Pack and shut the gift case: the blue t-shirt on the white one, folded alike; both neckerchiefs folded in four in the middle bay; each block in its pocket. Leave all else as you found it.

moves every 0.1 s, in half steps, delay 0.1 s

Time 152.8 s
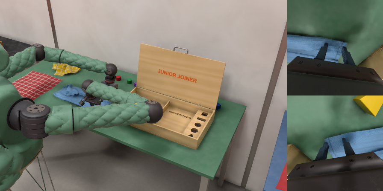C535 R426793639512597521412500548045e512724543 L442793667488597479587500451045e325715693

R493504503500500500496 L494504501
R493504503 L493504503
R493504503500500500497 L491504503500500500497
R491504503 L491504503
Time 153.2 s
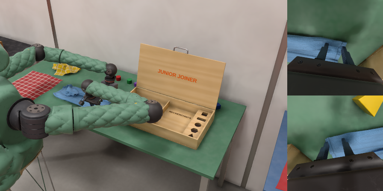C535 R426794639512597521412500548039e511724544 L441793667488597479587500451039e324715693

R491502503500500500497 L492504502500500500497
R491504503 L491504503
R493504503501502503497 L491504503500500500497
R492502502 L489504502
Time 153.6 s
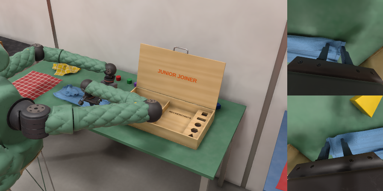C535 R425793640512597521413500549033e511725545 L440793668489597479587500451033e323715694

R492504502500500500497 L490504501499500502497
R491504503 L491504503
R492502504500500500497 L491504503500500500497
R492504504 L489504502
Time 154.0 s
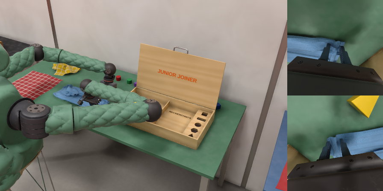C535 R424793640512597521413501549027e510725547 L439793668488597479587500451027e322715694

R492504502500500500497 L492504502502500501497
hold
R496504499501500503497 L494504501499500502497
hold
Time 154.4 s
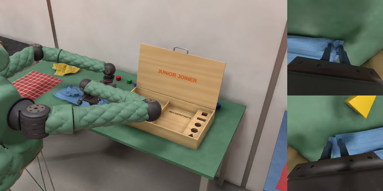C535 R423793641512597521413500549022e510725547 L439793669488597479587500451022e322715694

R497504501500500500497 L496504499500498500497
hold
R497504501500500500497 L496504499500500500497
hold
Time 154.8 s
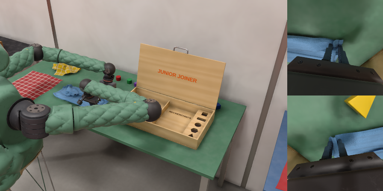C535 R423793641512597521413500549017e510725547 L439793669488597479587500451017e321715694

R498504499500500500497 L496504499500500500497
hold
R497504501500500500497 L496504499500500500497
hold
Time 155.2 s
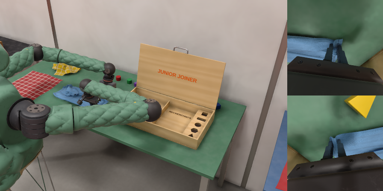C535 R423793641512597521413500549012e510725547 L439793669489597479587500451013e321715694

R497504501500500500497 L497504498500500500497
hold
hold
R496492499500500500497 L494492498499500502497e507498497
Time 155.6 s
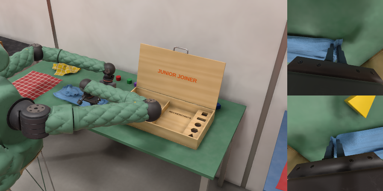C535 R423793641512597521413500549010e510725548 L439793669489597479587500451011e321715694

R493480500 L492480502499500502497
R491464503500500500497 L491464503500500500497
R487452506 L488452504
R480442508499500497500e494472527 L481442507499500497500
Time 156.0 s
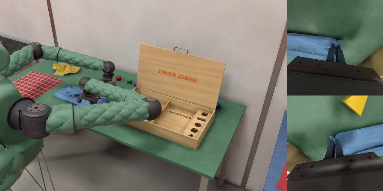C535 R422787642512597521413500549006e510722549 L437787670488597479587500451006e319711695

R476444511498500496504e490470537 L476444511498500496500e478482505
R472446513498500496500e485476541 L471444515498500496500e475480510
R471448515498500496500e485478541 L471446515498500496500e475484510
R467448517e483480544 L468450515e472488510
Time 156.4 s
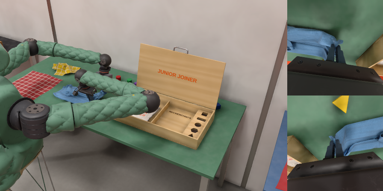C535 R416775645515597520413503549006e507715557 L431775673491597477587497451006e312705697

R466452518498500496500e479478546 L467452517498500496500e471490505
R462456518496500495500e474480554 L463454519496500495500
R458462520497500493500e471478558 L458462520496500495500
R454466522496500492500 L454468522496500492500e454504508
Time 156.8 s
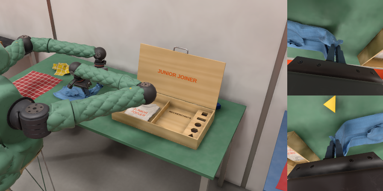C535 R408766649519597518413508549006e502709568 L423766677495597475587492451006e302702699

R454468522494500491500 L454470522496500492500
R453468524496500492500 L456466523496500492500
R454478522496500492500 L455476521496500492500
R453478524496498492500 L453478524496500492500
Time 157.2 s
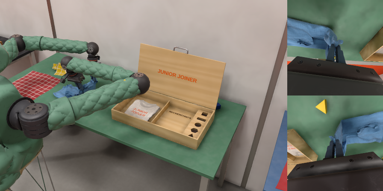C535 R398761655524596514414515548006e493704582 L413760682501596472586485452006e288702700

R451480523496498492500 L451482523496500492500e446508502
R451486523497500491500e451480559 L453486524496500492500e450508500
R450490525497500491500e444452559 L450490525496500492500e447514501
R452496526497500491500e444456556 L451496523494500491500e449522497
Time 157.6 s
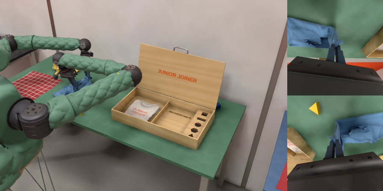C535 R387758661531595511415522547006e482697594 L403758688506595469585479452006e274702701

R452502526496500492500e446482553 L453502524494500491500e448524495
R451510523496500492500e440488554 L455510525494500491500e450524496
R453512524496500492500e434466552 L455512525496500492500
R456512523496500492500e435466548 L454512522496500492500
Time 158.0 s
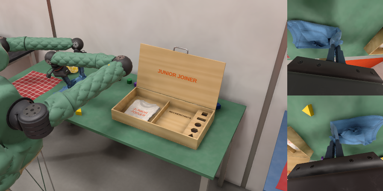C535 R377761667537593507416529547006e469689606 L392761694512593465584471454006e261706699

R454514522494500491500 L455514521497500491500
R455518521495500489500 L456518523495500489500
R454522522495500489500e427494548 L456520523495500489500
R458526520497498491500e426478542 L460528521494500491500
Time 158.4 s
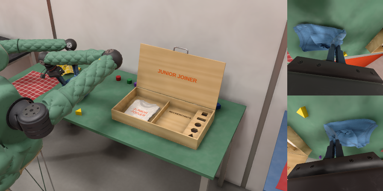C535 R368765671543590504419536546006e455686615 L384765699519591462582464455006e249711697

R461528520496498492500e431490539 L462530518494500491500
R465534517496500492500e441516535 L463536516496500492500
R468538515496500492500e444532535 L468538515496500492500
R470544513496500492500e445536533 L471542515496500492500
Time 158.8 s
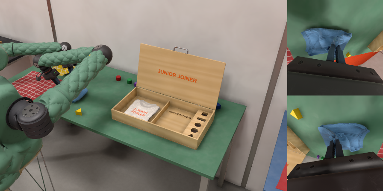C535 R360773675548588501421543544006e442686622 L375773703524588458579457456006e240716694

R472544513496500492500 L474544514497500491500
R477540509497500493500 L476540511496500492500
R481534507497500493500 L481534507497500493500
R488526504499500494500 L489526502499500494500
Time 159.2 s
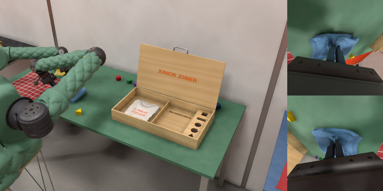C535 R355782678553585498424548543006e433692627 L370782706529585456576452457006e235721692

R494520501498500496500 L493518500
R498508499 L498508499498500499500
hold
hold
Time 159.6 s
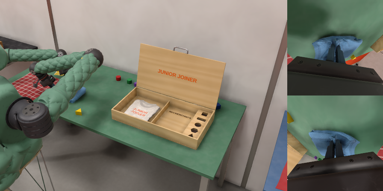C535 R354785679554584497424550542006e430694628 L369785706530584455576450458006e234723691

hold
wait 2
R502498497 L503496495
Le509498504
hold
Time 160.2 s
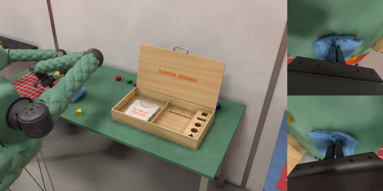C535 R354785679554584497424550542006e431694628 L370785706530584455576450458006e234722692

R501496496
hold
hold
hold
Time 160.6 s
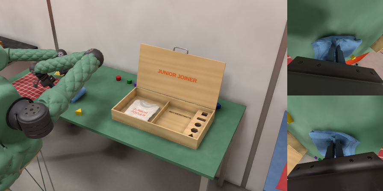C535 R354785678554584497424550542006e431694628 L370785706530584455576450458006e234722692

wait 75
R498506499 L498504499
R496514499 L496512499
R496510499
hold
L501496498
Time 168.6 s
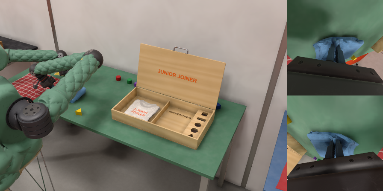C535 R353788679554584497424550542006e430696629 L369787706530584455576450458006e234723691

hold
hold
R501498498
hold
R499498497500500500516 L499498497500500500516
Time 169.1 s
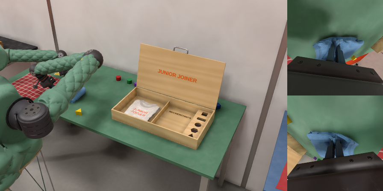C535 R353788679554584497424550542006e430696629 L369787707530584455576450458006e234723691

hold
hold
R502496497
hold
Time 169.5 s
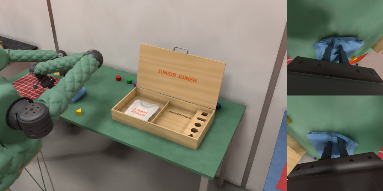C535 R353788679554584497424550542022e430696629 L369787706530584455576450458022e234723691

hold
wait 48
R493496503 L494496501
R486496507 L487494506
R476494511e465506513 L478492512
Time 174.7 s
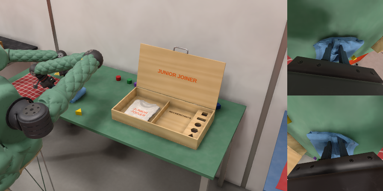C535 R352788680554584497424550542022e428696629 L368787707530584455576450458022e233723691

R471492515 L473492516
R466490518503498502500 L466492518503500502500
R465490520506500506500 L463492519504500505500
R469486518507500512500 L469484518507500512500
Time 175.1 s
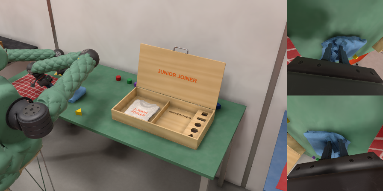C535 R346787684553585498424549542022e422696631 L361786711529585456576451457022e228722689

R476480515509500516500 L477478513509500516500
R484470509509500518500 L484468509511500519500e519472510
R489462502511500519500 L491460503513500520500
R497462498513500523500 L497460501513500523500
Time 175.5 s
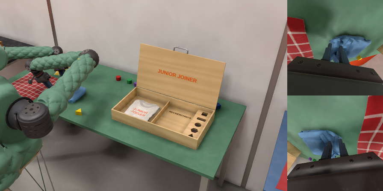C535 R341782687543590503419537545022e427695630 L357781714519590462581463455022e229715690

R502468497515500524500 L501468496514500526500
R510472492516500527500e561508476 L510472492514500526500
R516476487514500526500 L518476488514500526500
R522478486513500523500 L521480483513500523500
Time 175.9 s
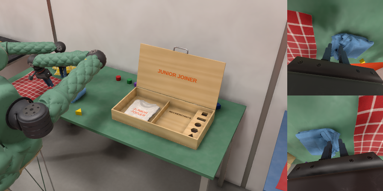C535 R342775686523596515414514548022e441695624 L358775713500596472587486452022e238710694

R520484484511500519500 L520482484511500519500
R513486487509500516500 L515486488509500516500
R509490489505500511500 L511488491506500509500
R506494494502500504500 L504492493502500504500
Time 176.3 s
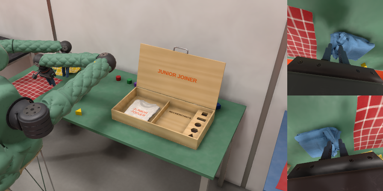C535 R345773684513597521413501549022e451697619 L361772711489597478587499452022e245707696

hold
hold
hold
hold
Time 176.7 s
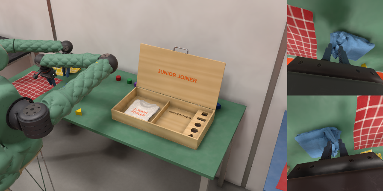C535 R346773683512597521413500549022e452697619 L362772711488597478587500452022e245707696

hold
hold
hold
hold
R507498493502500501491 L508498491502500501491
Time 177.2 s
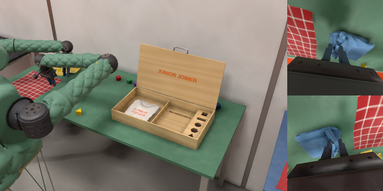C535 R346773683512597521413500549022e452697619 L362772711488597478587500451022e245707696

R516498487 L518498488e526502508
R525500483501500503500 L527500482501500503500e535500509
R530502479501500503500 L530502479502500504500
R533506476502500504500 L533506476
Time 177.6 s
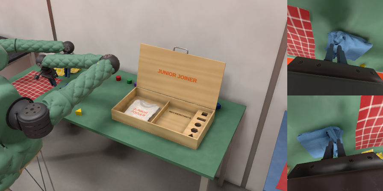C535 R351773680510597522413498549013e457698615 L367773708487597479587502452013e251706697

R535510475e534510477 L533508476502500504500
R534516477502500501500 L532514478
R530522479502500501500 L532522478
R524530482501500503500 L524530482502500501500
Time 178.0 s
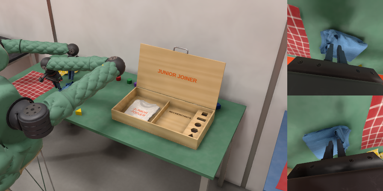C535 R357776677509597523413496549013e465699610 L373776704485597480587504452013e258708699

R516536487 L519536486e533516505
R508540491 L510538492
R503540495 L502538497
R501536498e496524507 L499538497
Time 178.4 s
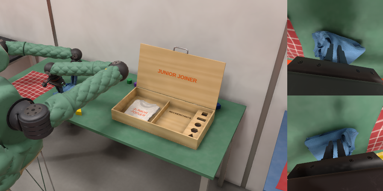C535 R360786675508597523413495549013e467706609 L376785702484597481587505452013e261711699

R499532497 L499532497
R502524497 L501524496
R502518497 L502516497
L501506498
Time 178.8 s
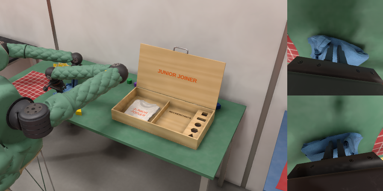C535 R360792675508597523413496549013e466708609 L376791702484597481587505451013e262714699

R499500497
L499500497
hold
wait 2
R493498503500500500520 L492500502500500500520
